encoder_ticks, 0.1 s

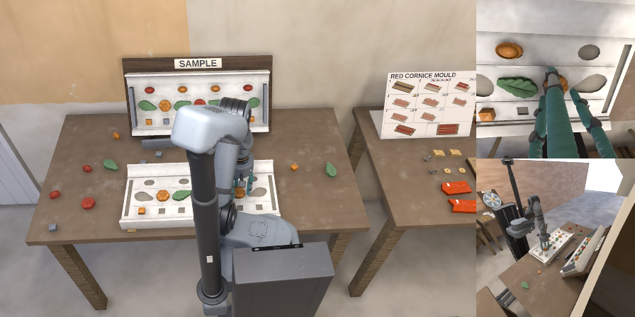R joints -70 89 37 124 -6 21 -66, 407 46 52, 0 0 -100, 68 -74 0, 58. Torso joints 822. Base. Camera -488 156 1314, 64 -7 -76, -9 -100 2
1251,3060,2472,3459,1980,2293,1294,58,822,0,0,2048

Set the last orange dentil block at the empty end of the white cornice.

1281,3048,2429,3454,1967,2350,1254,58,823,0,0,2048
